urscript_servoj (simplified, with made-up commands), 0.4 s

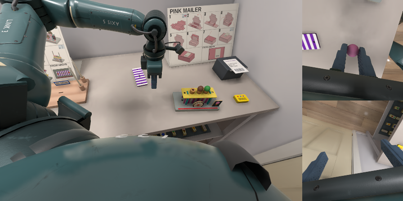R joints 151 70 -117 113 -60 111 -119, 331 -336 1142, 0 0 -100, 30 95 0, 110. L joints 105 53 -106 117 -84 82 3, 403 208 931, -1 -1 -100, -86 -51 1, 23. Torso joints 358. Base. Head 31 53. Camera 94 38 1278, 52 31 -80, 51 -86 0
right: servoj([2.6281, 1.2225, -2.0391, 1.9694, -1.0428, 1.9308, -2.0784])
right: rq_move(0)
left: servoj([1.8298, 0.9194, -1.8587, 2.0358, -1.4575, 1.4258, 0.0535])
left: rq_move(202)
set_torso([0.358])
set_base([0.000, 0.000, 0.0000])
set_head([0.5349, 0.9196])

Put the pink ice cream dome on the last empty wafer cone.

right: servoj([2.6285, 1.2224, -2.0388, 1.9684, -1.0418, 1.9313, -2.0788])
left: servoj([1.7896, 0.6023, -1.8056, 1.7723, -1.4090, 1.4191, 0.1042])
left: rq_move(213)
set_head([0.5338, 0.9183])
